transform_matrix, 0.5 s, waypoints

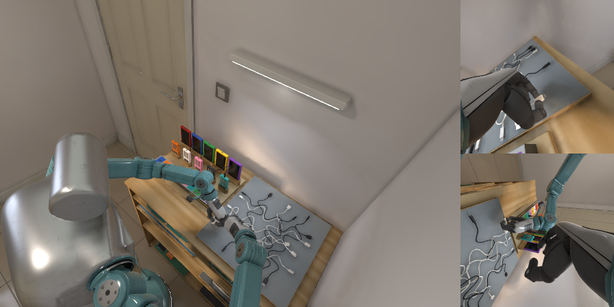R 498 -245 1044, 72 14 -68, -20 98 -1, 16, tips 17 25 107, 17 69 108, 7 43 74. L 493 -97 829, -13 -4 -99, -25 97 0, 0, tips 18 -35 106, 19 -56 108, 6 -44 66. Base. Camera 134 -504 1843, 49 50 -71, 77 -63 9
right matrix: -0.667 -0.200 0.718 0.498 -0.142 0.980 0.142 -0.245 -0.731 -0.007 -0.682 1.044; gripper: 0.016; thumb: 0.017 0.025 0.107; index: 0.017 0.069 0.108; middle: 0.007 0.043 0.074
left matrix: -0.958 -0.255 -0.134 0.493 -0.252 0.967 -0.038 -0.097 0.139 -0.003 -0.990 0.829; gripper: 0.000; thumb: 0.018 -0.035 0.106; index: 0.019 -0.056 0.108; middle: 0.006 -0.044 0.066
base: 0.000 0.000 0.000

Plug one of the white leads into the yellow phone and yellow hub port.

right matrix: -0.667 -0.200 0.717 0.498 -0.142 0.980 0.142 -0.245 -0.731 -0.007 -0.682 1.043; gripper: 0.017; thumb: 0.017 0.024 0.108; index: 0.017 0.071 0.110; middle: 0.007 0.044 0.074
left matrix: -0.958 -0.255 -0.135 0.488 -0.252 0.967 -0.038 -0.097 0.140 -0.002 -0.990 0.846; thumb: 0.019 -0.043 0.102; index: 0.021 -0.046 0.103; middle: 0.006 -0.045 0.063
